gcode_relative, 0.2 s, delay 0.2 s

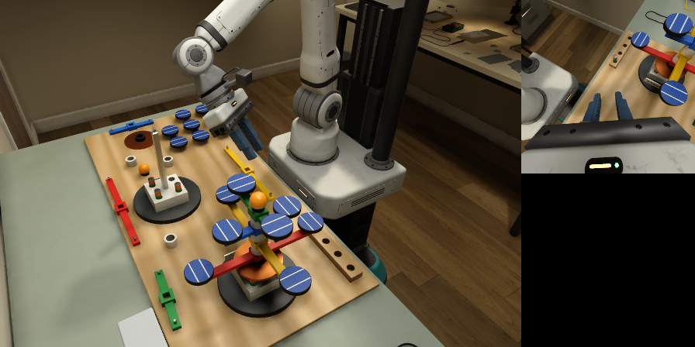R 374 189 1020, -34 48 -81, 82 58 0, 26. Camera 708 792 1508, -39 -67 -63, -87 50 0

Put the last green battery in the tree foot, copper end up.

G91 G1 X-17.1 Y37.9 Z-22.7 A0.0 B0.5 C-1.0 S25.7
